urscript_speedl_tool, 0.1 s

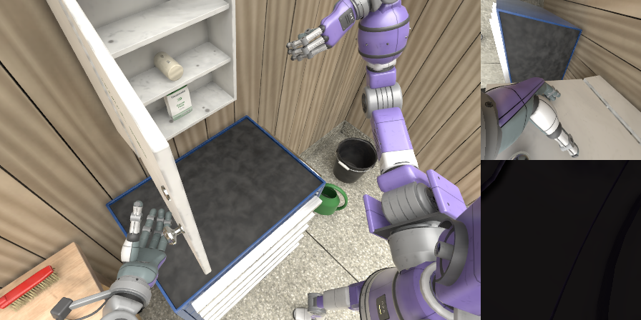R 149 428 645, -78 56 28, -34 0 -94, 67, tips 15 6 125, 21 88 126, 4 88 126, -13 88 122. L -180 515 232, 9 -30 95, 1 -95 -31, 96, tips 15 12 123, 21 -106 124, 4 -106 125, -12 -107 121. Camera 1909, 0 82 57, 100 0 0

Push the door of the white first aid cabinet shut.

speedl(in_tool([0.000, 0.000, 0.000, 0.00, 0.00, 0.00]), a=5) # right
rq_move(75) # right
set_thumb([0.000, 0.000, 0.000]) # right
set_index([0.000, 0.000, 0.000]) # right
set_middle([0.000, 0.000, 0.000]) # right
set_ring([0.000, 0.000, 0.000]) # right
speedl(in_tool([-0.094, -0.036, 0.089, -0.16, 0.44, -0.35]), a=5) # left
rq_move(0) # left
set_thumb([0.000, 0.000, 0.000]) # left
set_index([0.000, 0.000, 0.000]) # left
set_middle([0.000, 0.000, 0.000]) # left
set_ring([0.000, 0.000, 0.000]) # left
